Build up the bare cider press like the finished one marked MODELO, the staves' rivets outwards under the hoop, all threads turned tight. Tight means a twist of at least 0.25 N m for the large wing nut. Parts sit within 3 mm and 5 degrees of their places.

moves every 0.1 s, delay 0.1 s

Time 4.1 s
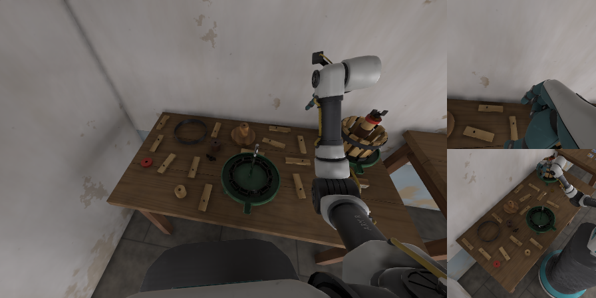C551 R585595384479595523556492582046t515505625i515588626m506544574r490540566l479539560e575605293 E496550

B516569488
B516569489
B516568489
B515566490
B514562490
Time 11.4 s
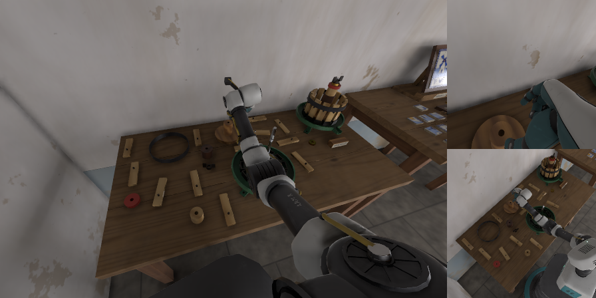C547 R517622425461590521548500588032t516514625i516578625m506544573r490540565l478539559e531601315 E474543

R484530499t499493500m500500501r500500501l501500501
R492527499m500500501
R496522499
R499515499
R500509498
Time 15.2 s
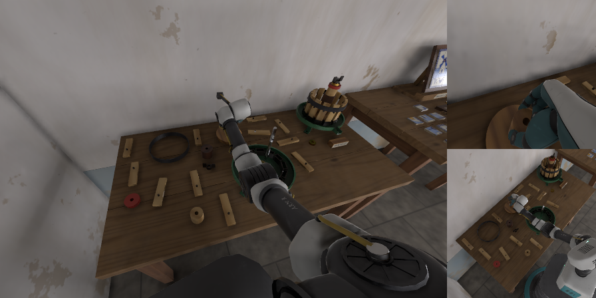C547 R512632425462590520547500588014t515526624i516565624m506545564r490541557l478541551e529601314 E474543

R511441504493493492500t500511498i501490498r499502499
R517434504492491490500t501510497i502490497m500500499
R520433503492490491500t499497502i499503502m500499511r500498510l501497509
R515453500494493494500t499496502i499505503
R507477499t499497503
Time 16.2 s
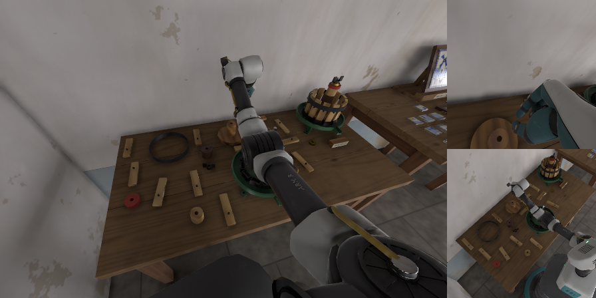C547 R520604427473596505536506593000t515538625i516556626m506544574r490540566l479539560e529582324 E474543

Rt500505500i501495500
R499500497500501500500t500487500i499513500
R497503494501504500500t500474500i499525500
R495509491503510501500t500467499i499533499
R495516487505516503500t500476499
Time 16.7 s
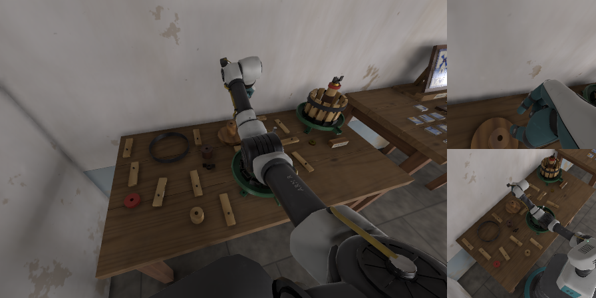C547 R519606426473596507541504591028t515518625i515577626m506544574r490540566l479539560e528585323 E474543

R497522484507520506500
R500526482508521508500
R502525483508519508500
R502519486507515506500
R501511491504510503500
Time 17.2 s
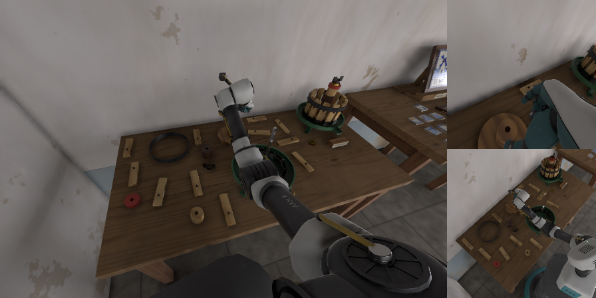C547 R519617420468591526565501576046t515505624i515588625m506544574r490540566l479539560e529601315 E474543

R500504495
hold
R499499498500500500500
hold
R499499499t500503500i500498500
R497505503t500509500i500492500m500500499r500500499l500501499
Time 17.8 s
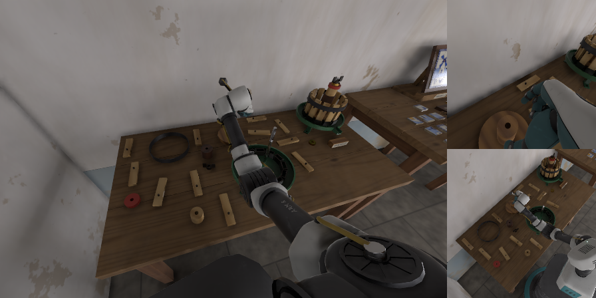C547 R519619419469590530569500572046t515505624i515588625m506544574r490540566l479539560e529605311 E474543

R494513506t500502500i500498500m500500501r501500500
R491524509t500500501m500500501r500500501
R490531509501500501500t500498500i500502500r500500501l500500501
R493532506
R496527502m500500499
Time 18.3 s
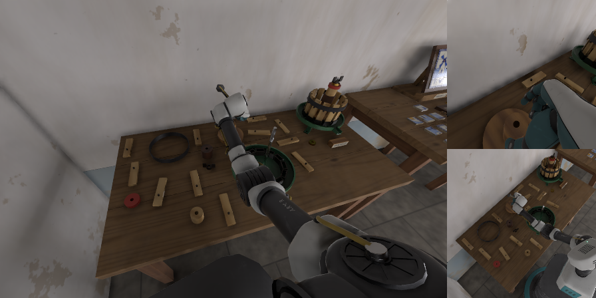C547 R516631423468590530569500572041t515508624i515585625m506544575r490540566l478539560e527604311 E474543

R499518500
R500512499
hold
R500501498
hold
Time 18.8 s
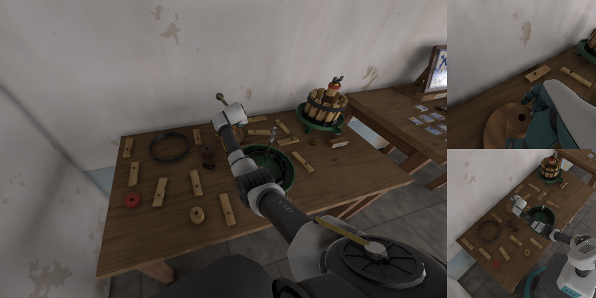C547 R516637423468590531569500572041t515509624i515585625m506544574r490540567l478539560e527605311 E474543

hold
Rt500506500i500494500
hold
Ri500495500
Rt500504500i500495500
Ri500495500
Rt500503500i500495500
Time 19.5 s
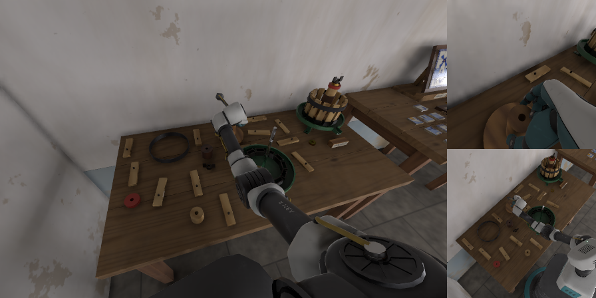C547 R516637423468590531569500572032t515515624i515579625m506544574r490540567l478539560e527605311 E474543

Rt500504500i499500500
Rt500504500i500501500
Rt500504500
Rt499500500i500498500
Rt501508499i501490499m500500499r500500498l501500498
Rt501517497i502481497m500500497r500500497
Rt502522495i503477495r500500497l501500497
Rm500500497r500500497
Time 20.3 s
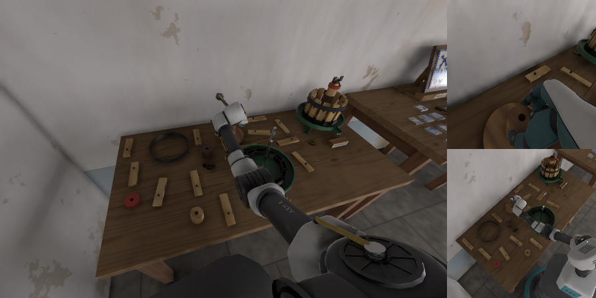C547 R516637423468590531569500572024t515520624i515575625m506544572r490540564l479539558e526605311 E474543

Rt501524494i502477494m500500497r500500497l501500497
Rm500500497r500500497
Rt502523494m500500497r500500497l500500498
Rm500500497r500500497l500500498
R500496498
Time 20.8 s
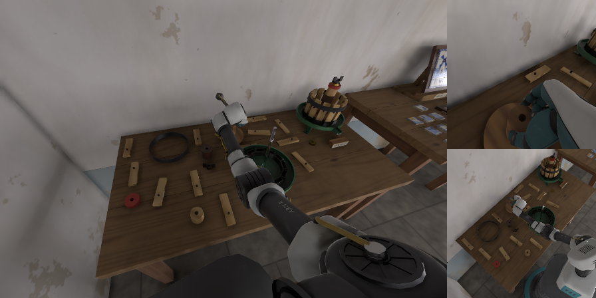C547 R516637423468590531569500572023t515521624i514574625m506544567r490540560l479539554e526605311 E474543

R500492498m500500497r500501498l500501498
R500483499500499499500
R501470500499498497500
R504456502498496495500m500501498r500501499l500501499
R507444503496494493500
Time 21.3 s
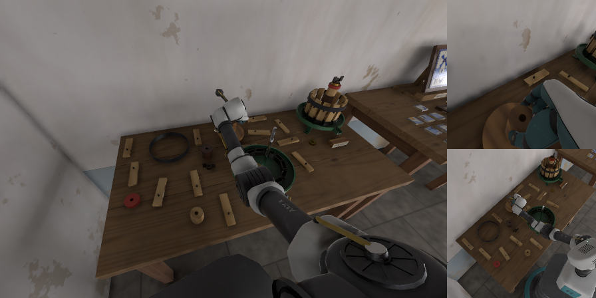C547 R516629423470591528568499574024t515521624i514574625m506544564r490541558l479541552e526602312 E474543

R511435504495491492500
R515431504494488492500r499501499l500501499
R519431503494484494500
R522431502494481496500
R524431500495478499500
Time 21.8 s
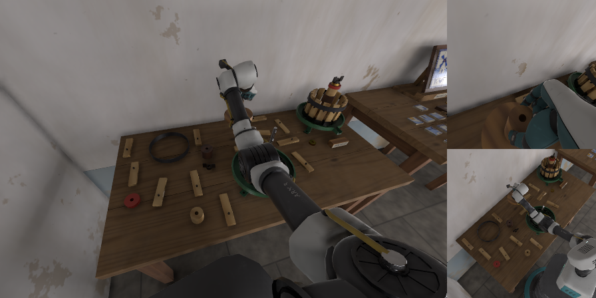C547 R524599425475596514550500587024t515521624i514574625m506545562r490542556l478542551e529585323 E474543

R525432498497475502500
R526433496500473504500
R526437494503473505500
R522446494504477505500
R516460494504482504500
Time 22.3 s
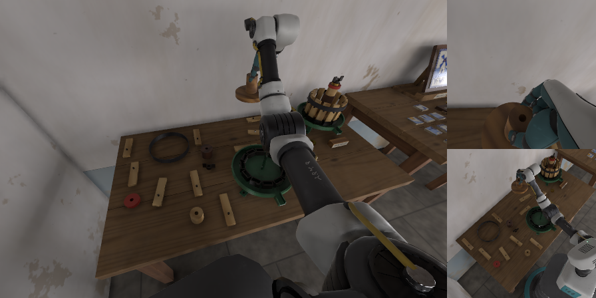C547 R536570424467594503511501599024t515521624i514574625m506545562r490542556l478542551e542565329 E474543

R508475495502489503500
R503488497
R501494498501499501500
R500498498
hold
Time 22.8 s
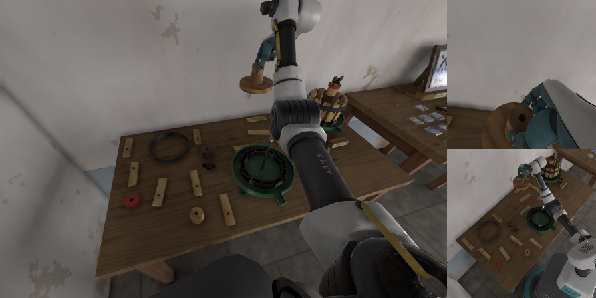C547 R538564423464593501501499600024t515521624i514574625m506545562r490542556l478542551e545560330 E474543

hold
hold
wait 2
R499498497
hold
hold
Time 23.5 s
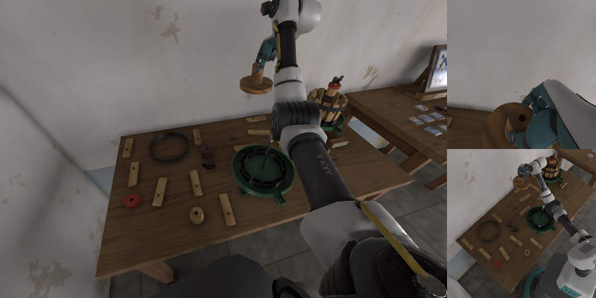C547 R538564423464593502502499600024t515521624i514574625m506545562r490542556l478542551e545561330 E474543

Rt501523494r500501499
hold
B500501499
B498508494
B495520484
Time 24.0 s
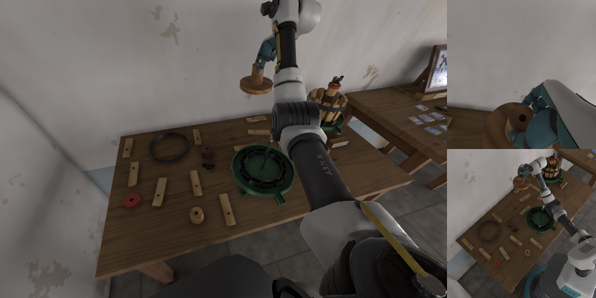C547 R538565423464593501502499600024t514521624i514574625m506545562r490543556l478542551e544561329 E474543

B492535472
B490547463
B488555457
B488556457
R501499500 B489553458
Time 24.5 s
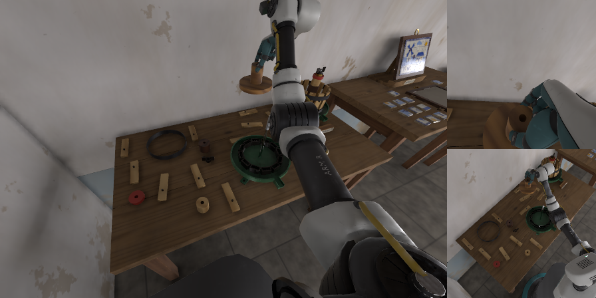C547 R537564422464593502502499600024t514521624i514574625m506545562r490543556l478542551e545562330 E474543

B491544465
B493531474
B496517486
hold
hold
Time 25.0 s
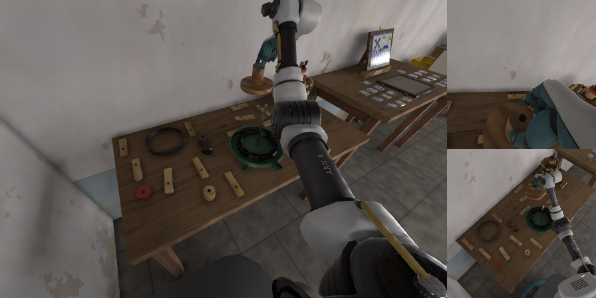C547 R538564424464593502502499600024t514521624i514574625m506545562r490543556l478542551e546561331 E474543

hold
hold
hold
R497495495500500499500
hold
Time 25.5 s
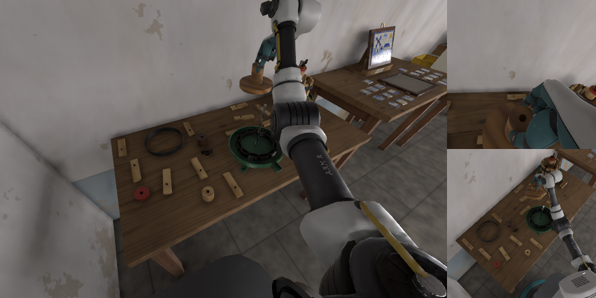C547 R537564423464593502502499600024t514521624i514574625m506545562r490543556l478542551e545561330 E474543

hold
hold
hold
hold
R506494495501499500500
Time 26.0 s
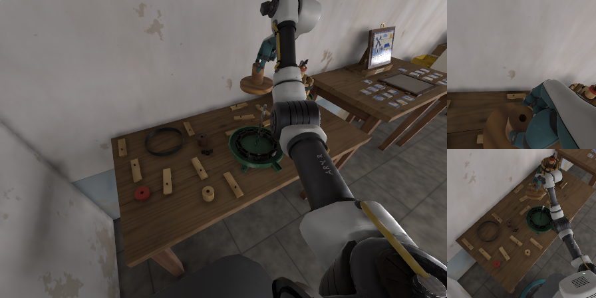C547 R538564423464593501502499600024t514521624i514574625m506545562r490543556l478542551e545561330 E474543

R514490492502497500500
R529485486503494500500
R540481480504491501500
R548481472505488502500t504523494
R550483467504486503500
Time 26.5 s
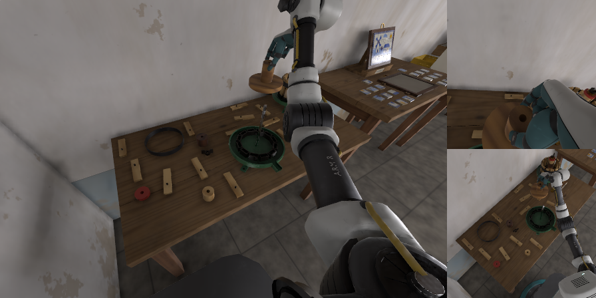C547 R552559417463593502491494599024t514521624i514574625m506545562r490543556l478542551e557562328 E474543

R546491463500487504500
R538497462496489505500
R526502468493493505500
R516503477493497504500
R507502487
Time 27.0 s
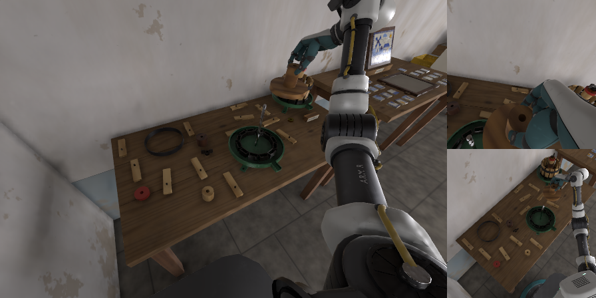C547 R567558402457590492477498597024t515521624i514574625m506545562r490543556l478542551e576564322 E474543

hold
R500498497499500500500
R499497498
hold
Rt501523494
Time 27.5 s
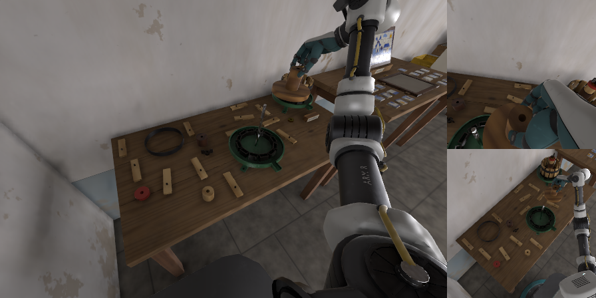C547 R568559401457590489477500597024t515521624i514574625m506545562r490543556l478542551e577564321 E474543

R497497496
R491498494
R482498490
R471499486
R462500481501500499500
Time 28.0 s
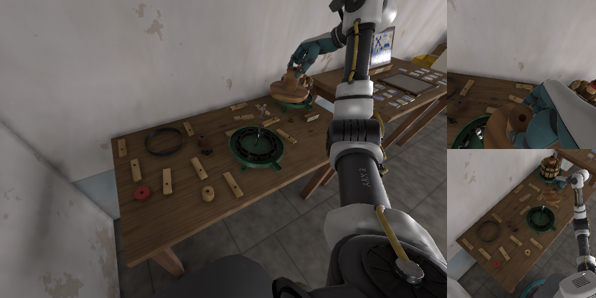C547 R562559398457590490477500597024t514521624i514574625m506545562r490543556l478542551e578568320 E474543

R457501479
R459502480
R465503483500500500500
R475505488500500499500
R486504492
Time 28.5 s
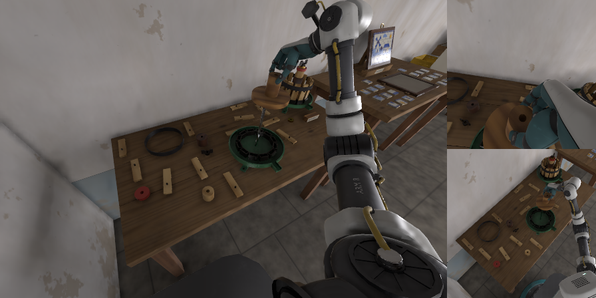C547 R546561391458590491477500597024t514521624i514574625m506545562r490543556l478542551e579576317 E474543

R494503496
hold
hold
hold
hold
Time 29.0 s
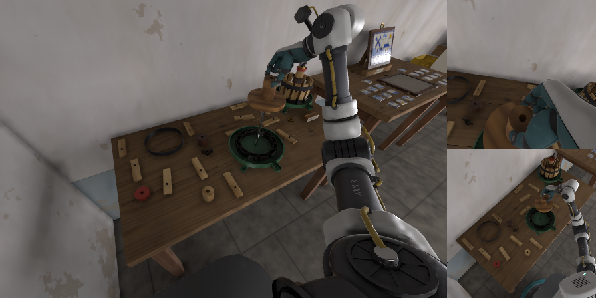C547 R544563390459590490477500597024t514521624i514574625m506545562r490543556l478542551e579578316 E474543

hold
R499499498
R499501498
R499503498
R500504499
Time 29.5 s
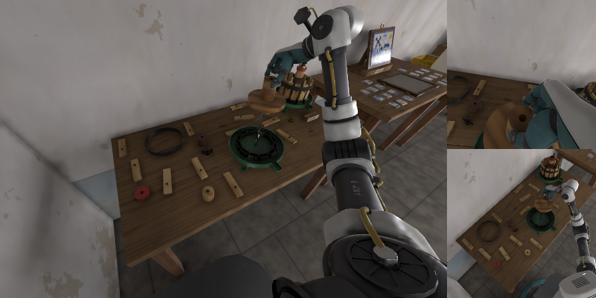C547 R543564390459591490477500597024t514521624i514574625m506545562r490543556l478542551e579579316 E474543

R500505499
R499505498
R499504498
R499502498
hold
